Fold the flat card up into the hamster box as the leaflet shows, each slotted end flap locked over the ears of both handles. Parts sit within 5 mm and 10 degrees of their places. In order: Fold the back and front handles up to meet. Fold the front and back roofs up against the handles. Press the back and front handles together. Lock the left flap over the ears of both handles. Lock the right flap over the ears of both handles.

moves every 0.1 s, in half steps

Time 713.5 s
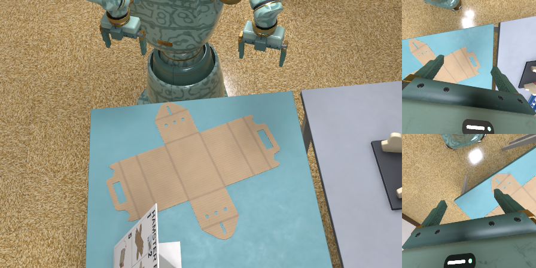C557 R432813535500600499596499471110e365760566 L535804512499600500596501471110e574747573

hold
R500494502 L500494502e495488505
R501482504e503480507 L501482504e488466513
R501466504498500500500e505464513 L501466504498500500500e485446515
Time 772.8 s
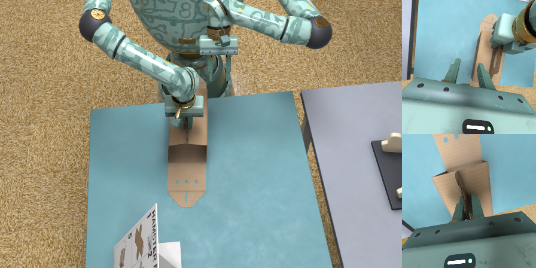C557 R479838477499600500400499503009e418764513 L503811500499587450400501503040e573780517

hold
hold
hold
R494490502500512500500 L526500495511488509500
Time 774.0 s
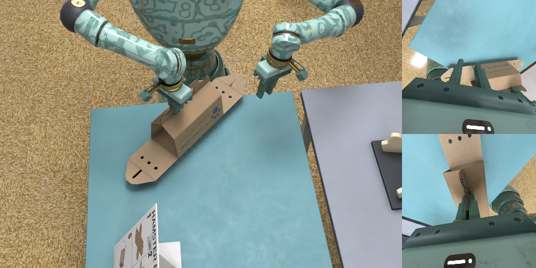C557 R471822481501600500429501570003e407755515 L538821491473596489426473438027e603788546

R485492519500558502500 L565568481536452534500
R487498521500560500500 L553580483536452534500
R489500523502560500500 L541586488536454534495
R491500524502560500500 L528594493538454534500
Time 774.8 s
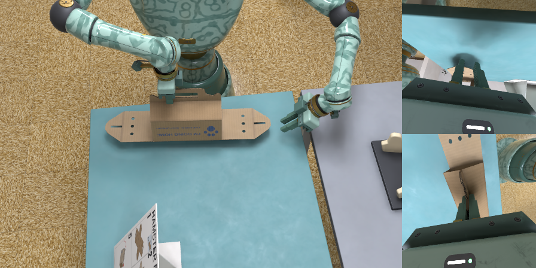C557 R467821489500600500502500600003e400756516 L553856486431572503494498400022e602802555

R500500504 L464538502504492504497
R498502502 L454520502
R498508502 L454506502
R500528500 L470500504
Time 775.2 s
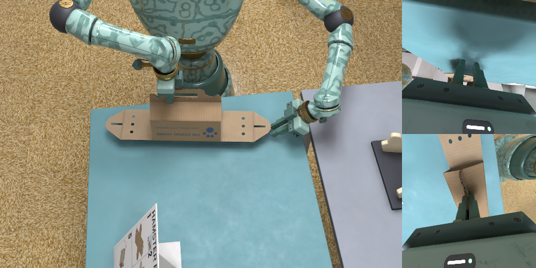C557 R467822490500600500504500600003e400757516 L544862487429570502497500400019e599806554

R500550500 L488496503
R500564500 L494488500
R500568502 L494476500
R500560502 L486454501
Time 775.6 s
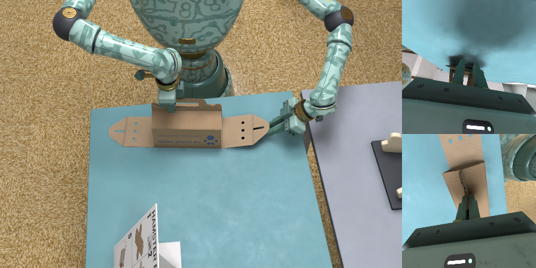C557 R467834490501600500504500600004e400765515 L542859487429571502497500400019e600805554

R498550502 L476436501
R498530502 L466430502
R498514502 L458434502
L450440503
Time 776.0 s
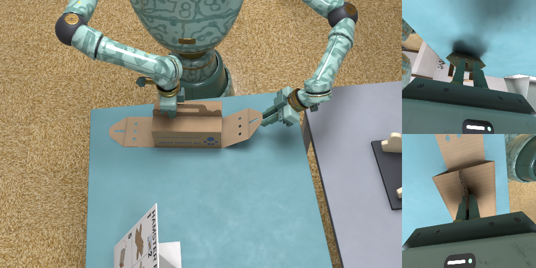C557 R467840490501600500504500600003e400768515 L535845487430571502497500400019e602801553

R498504500 L450448503
L468468502
L488490501
hold
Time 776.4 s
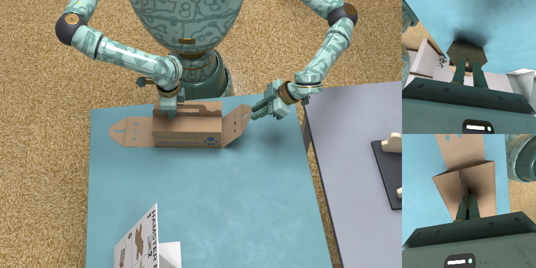C557 R467841490501600500504500600003e401769515 L528838487430571502497500400019e601800550

hold
R498502506 L474482503
R499502510 L448466505
L432466506
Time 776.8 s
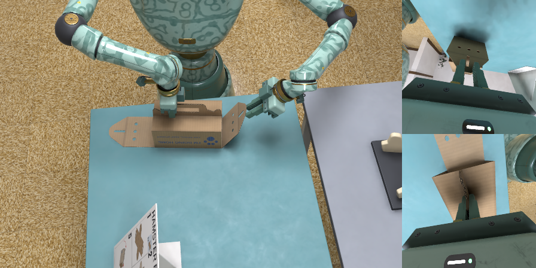C557 R467840491501600499504501600003e400768515 L522835488429571502497500400019e600800548

L430476504
L432484504
L438490503500502500500
L450498503
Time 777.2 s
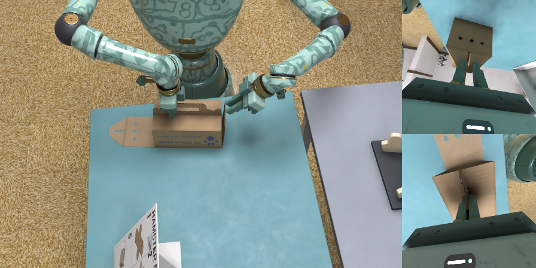C557 R467840491501600499504501600003e400768515 L508831489429571503496500400019e594802541

L462502502
L472506501
L474510501
L478512501
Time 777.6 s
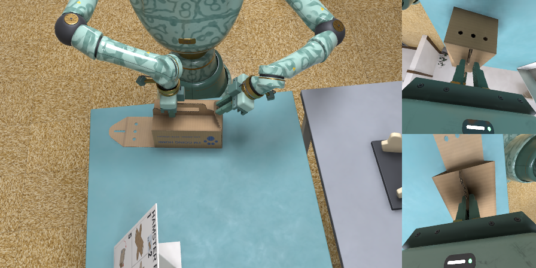C557 R467840491501600499504500600003e400768515 L502832489429571503496500400019e590804538

L482512501
L486510501
L490508501
hold
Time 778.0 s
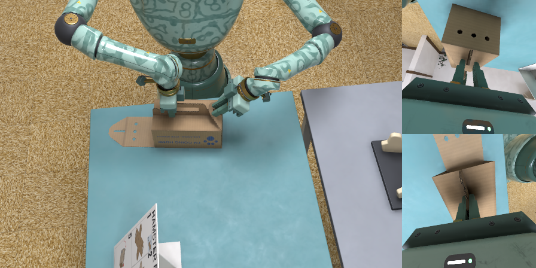C557 R467840491501600500504500600003e400768515 L498834489429571503496500400019e588805538

hold
L498494502
L498480502
L484466501
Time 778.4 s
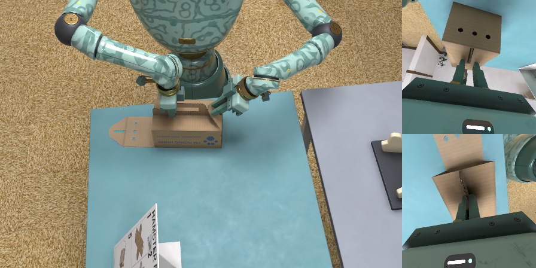C557 R467840491501600500504500600003e400768515 L498832489429571503496500400019e588805537

L464464502500500496500
L444490503499500476500
L436522501498498454500
L454542498497498448500
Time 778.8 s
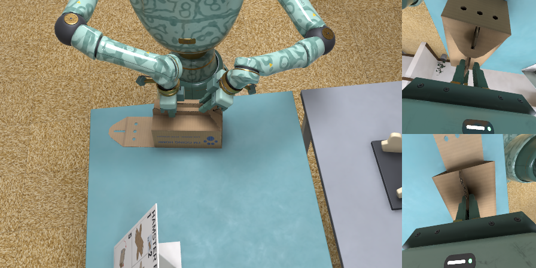C557 R467840491501600500504500600003e400768515 L487831490443582503496501400019e578800526

L480548499496500456497
L496534500497500474500
L498514500499500488484
hold
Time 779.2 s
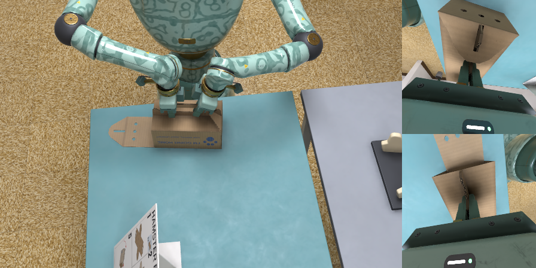C557 R467840491501600499504501600004e400769515 L484838490462592502496500400004e570797520

hold
hold
R500504504502498502516
hold
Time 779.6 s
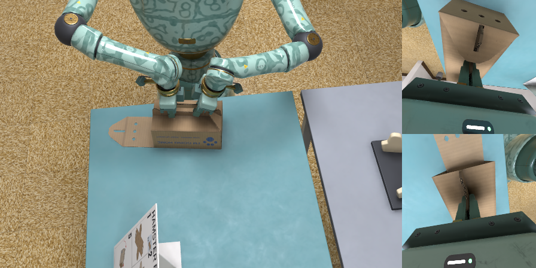C557 R467841491501600500504500600017e400769515 L484838489462593502496501400004e570797520

L500502500
hold
R496490500
R492468500
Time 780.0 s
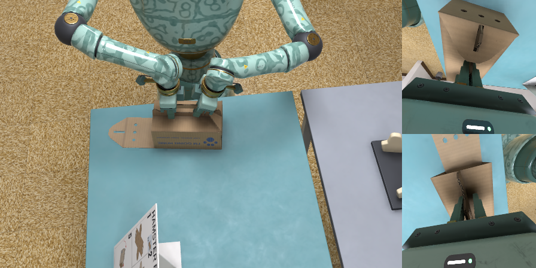C557 R467839491500600500504500600019e400768515 L484838489462592502496500400004e569797520

R464452502500500492500
R422450504499500480500
R386456506498500468500 L498498500
R370462509498500464500e345506592 L498492500
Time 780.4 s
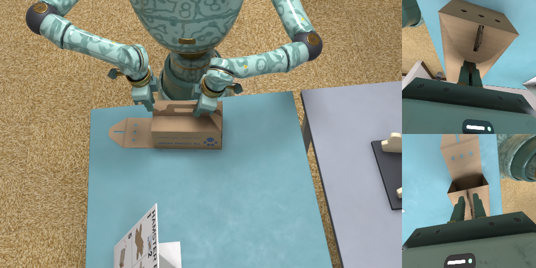C557 R448829492517599499504500600019e379765523 L484838489462593502496500400004e569797520

R366474511500500464500e360512610 L500480502
R364486509500500462500e378522621 L502468502
R366510509500500462500 L500464502
R372538509498500462500 L500462500
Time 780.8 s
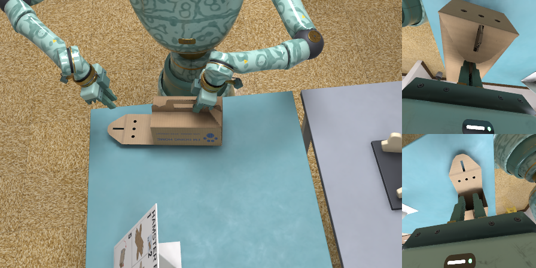C557 R419829493544590498504500600019e353770548 L484831489463593502496500400004e570794518

R394570506498500464500 L500466500
R422600504498500464500 L500476500
R450614503498502466500 L500488500
R472610501498502470500 L500494500
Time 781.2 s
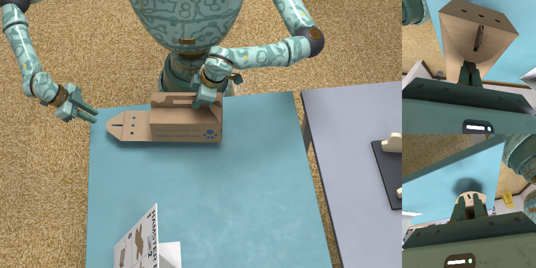C557 R404850493566575498504499600019e347780560 L484827489463593502496500400004e570790517

R498590502497500480500
R526556501498500492500
R544530498 L502500502
R550512497 L502502502
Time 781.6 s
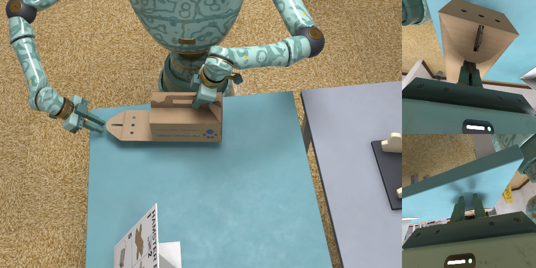C557 R409862493571571497504500600019e350789557 L484827489463593502496500400004e570790517

R540504500 L500510502
R518500501 L500522502
R506492502 L500534500
R504482500 L500540500
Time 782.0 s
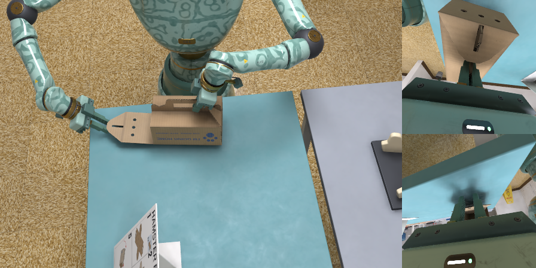C557 R413861493571571497504500600020e351789556 L484832489463593502496500400004e570793518

R510466499 L500538502
R520444499 L500530502
R530432500e492468500 L502520502
R538432500e496468494
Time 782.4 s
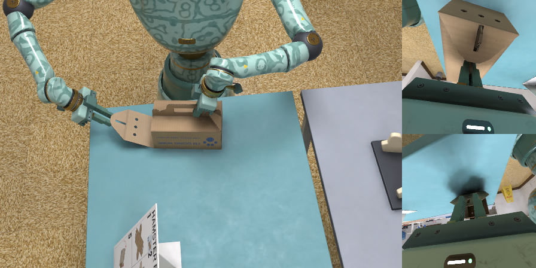C557 R418849493570571496505500600019e350784556 L484838489462593502496500400004e570797520

R546436498
R552442497
R542458498
R520480499
